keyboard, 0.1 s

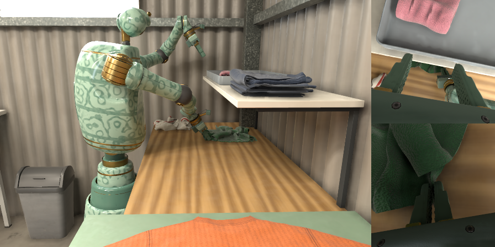R 130 451 1538, 55 81 18, 27 3 -96, 6. L 99 -14 1654, 55 83 1, 2 0 -100, 60. Base. Camera 1229, 0 23 97, 100 0 0

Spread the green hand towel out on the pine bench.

R> a5 r7 s9 q2 j1
